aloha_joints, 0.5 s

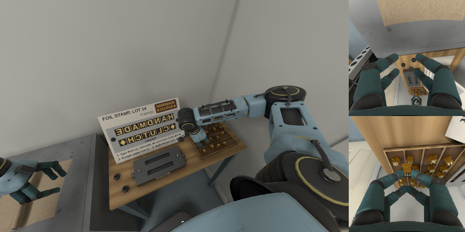R joints 87 64 -109 126 68 -101 74, 352 -328 943, -8 -47 -88, 99 -17 0, 8, tips 19 -11 130, 19 13 131, -19 5 127, -19 -5 127. L joints 109 71 -114 111 -70 77 19, 421 263 1019, -8 -28 -96, 96 -27 0, 33, tips 19 25 131, 19 -24 131, -19 -24 131, -19 24 131. Torso joints 755. Base. Head -28 45. Camera 125 -39 1458, 62 -34 -71, -48 -88 0
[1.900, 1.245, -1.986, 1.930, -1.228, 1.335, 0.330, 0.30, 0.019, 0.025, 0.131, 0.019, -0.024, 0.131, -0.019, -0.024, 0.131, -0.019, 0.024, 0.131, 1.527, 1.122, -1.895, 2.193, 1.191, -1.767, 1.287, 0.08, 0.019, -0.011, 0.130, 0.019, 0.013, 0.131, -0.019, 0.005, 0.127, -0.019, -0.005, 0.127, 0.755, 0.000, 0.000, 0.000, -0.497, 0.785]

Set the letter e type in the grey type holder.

[1.900, 1.247, -1.986, 1.931, -1.228, 1.334, 0.329, 0.29, 0.019, 0.024, 0.131, 0.019, -0.024, 0.131, -0.019, -0.024, 0.131, -0.019, 0.024, 0.131, 1.494, 0.539, -1.824, 1.912, 1.390, -1.808, 1.535, 0.00, 0.019, 0.009, 0.120, 0.019, -0.018, 0.112, -0.019, -0.017, 0.113, -0.019, 0.017, 0.113, 0.756, 0.000, 0.000, 0.000, -0.497, 0.785]
